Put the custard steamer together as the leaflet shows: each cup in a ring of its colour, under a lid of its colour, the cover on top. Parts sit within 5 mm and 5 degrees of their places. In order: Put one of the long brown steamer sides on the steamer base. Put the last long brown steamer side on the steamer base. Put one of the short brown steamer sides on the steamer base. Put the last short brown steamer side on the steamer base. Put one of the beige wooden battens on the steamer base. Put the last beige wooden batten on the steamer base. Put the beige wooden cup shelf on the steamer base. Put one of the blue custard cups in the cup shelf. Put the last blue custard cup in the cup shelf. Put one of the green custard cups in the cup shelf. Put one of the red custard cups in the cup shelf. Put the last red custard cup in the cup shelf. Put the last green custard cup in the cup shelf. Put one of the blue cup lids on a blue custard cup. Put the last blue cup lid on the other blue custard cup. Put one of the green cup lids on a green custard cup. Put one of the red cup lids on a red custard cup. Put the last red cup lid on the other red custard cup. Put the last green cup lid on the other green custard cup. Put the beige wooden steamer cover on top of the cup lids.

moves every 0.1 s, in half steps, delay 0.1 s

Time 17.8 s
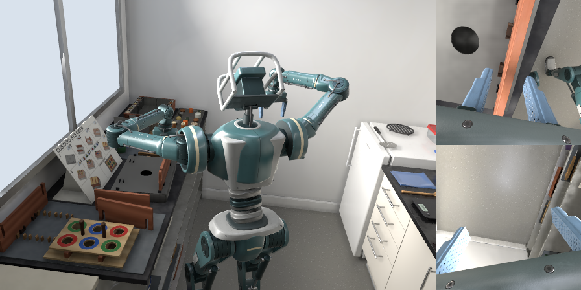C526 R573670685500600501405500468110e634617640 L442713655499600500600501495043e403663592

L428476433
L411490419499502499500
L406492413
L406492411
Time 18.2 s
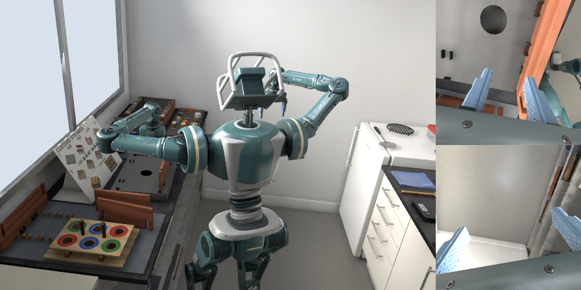C526 R573670685500600501405500468110e634617640 L426709639500600500600500494043e398662570

L406492411499502501500
L414492419
L446494452
L480498483
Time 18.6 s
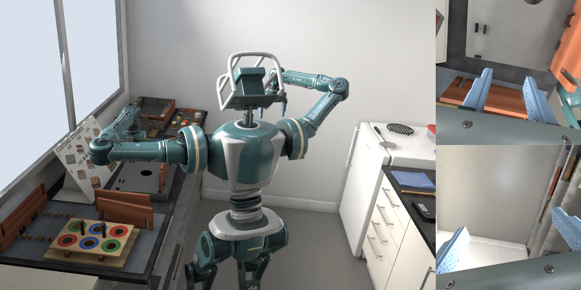C526 R573670685500600501405500468110e634617640 L410708624500600499600500493043e399662552

hold
hold
hold
L486502489501484501500
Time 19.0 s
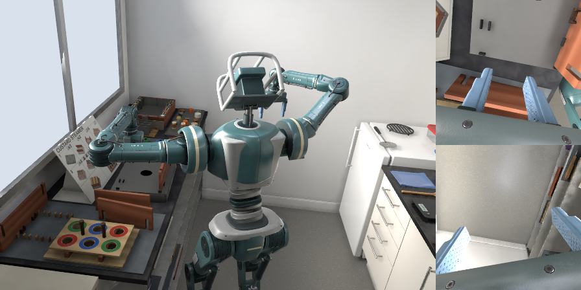C526 R573670685500600501405500468110e634617640 L409708623499600499600500493043e400662550

L469502477501468504500
L452502463501450507500
L442504456503438508500
L437506453504432510500
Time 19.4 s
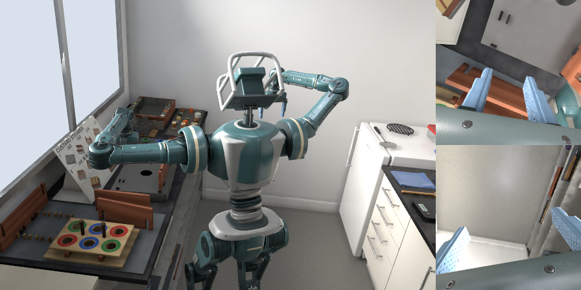C526 R573670685500600501405500468110e634617640 L402708617496600499598504519043e401662545

L434504453506430511500
L432504452507430510500
L434504450508432509500
L434504450510432510500
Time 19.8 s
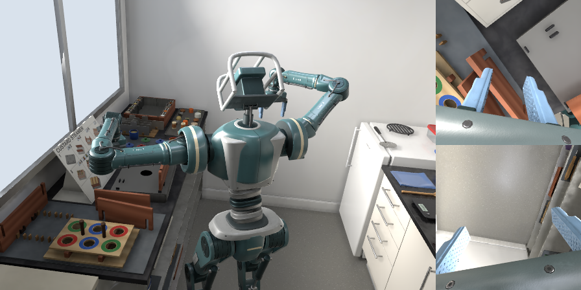C526 R573670685500600501405500468110e634617640 L389709607489599500576509565043e404661534

L435504452510432510500e517502463
L434504453511432509500e516506465
L434504453514432509500
L435504452516432510500
